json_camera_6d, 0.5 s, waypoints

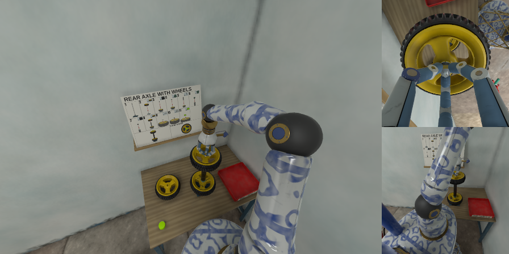R 83 134 733, 0 78 63, -36 59 -73, 12, tips 0 -13 147, 12 7 146, -12 8 147. Base. Camera 1573, 0 -78 -63
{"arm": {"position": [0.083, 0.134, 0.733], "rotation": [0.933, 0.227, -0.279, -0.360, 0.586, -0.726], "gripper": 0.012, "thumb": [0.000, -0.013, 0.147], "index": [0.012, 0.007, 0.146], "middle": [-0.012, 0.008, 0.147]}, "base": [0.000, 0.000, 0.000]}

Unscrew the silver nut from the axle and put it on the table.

{"arm": {"position": [0.083, 0.134, 0.732], "rotation": [0.951, 0.195, -0.240, -0.309, 0.598, -0.740], "gripper": 0.017, "thumb": [0.000, -0.017, 0.148], "index": [0.015, 0.009, 0.147], "middle": [-0.015, 0.009, 0.148]}, "base": [0.000, 0.000, 0.000]}
